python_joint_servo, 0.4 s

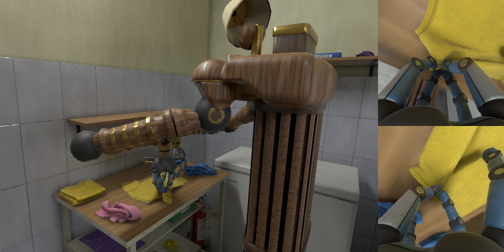R joints 50 68 -101 117 65 -91 70, 563 -154 37, 0 0 -100, 100 0 0, 0, tips 0 -14 181, 116 0 177, 1 5 180, -116 0 177. L joints 42 75 -108 132 -113 87 81, 447 84 61, 1 0 -100, 97 -22 1, 4, tips 0 12 178, 15 0 179, -2 -11 180, -14 -1 178. Torso joints 328. Base. Camera -290 898 592, 57 -80 -17, -81 -59 3
right.servo_j([0.866, 1.190, -1.760, 2.049, 1.142, -1.583, 1.218])
right.gripper.move(0.000)
right.move_thumb(0.000, -0.014, 0.181)
right.move_index(0.116, 0.000, 0.177)
right.move_middle(0.001, 0.005, 0.180)
right.move_ring(-0.116, 0.000, 0.177)
left.servo_j([0.729, 1.315, -1.879, 2.312, -1.978, 1.525, 1.408])
left.gripper.move(0.004)
left.move_thumb(0.000, 0.012, 0.178)
left.move_index(0.015, 0.000, 0.179)
left.move_middle(-0.002, -0.011, 0.180)
left.move_ring(-0.014, -0.001, 0.178)
torso.move(0.328)
base.move(0.000, 0.000, 0.000)

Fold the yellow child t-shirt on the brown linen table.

right.servo_j([0.889, 1.187, -1.764, 2.115, 1.137, -1.608, 1.259])
right.move_thumb(0.000, -0.002, 0.174)
right.move_middle(0.001, -0.006, 0.173)
right.move_ring(-0.116, 0.000, 0.176)
left.servo_j([0.736, 1.324, -1.866, 2.347, -1.954, 1.540, 1.430])
left.gripper.move(0.000)
left.move_thumb(0.000, 0.006, 0.175)
left.move_index(0.004, 0.000, 0.173)
left.move_middle(0.000, 0.002, 0.172)
left.move_ring(-0.004, 0.000, 0.173)
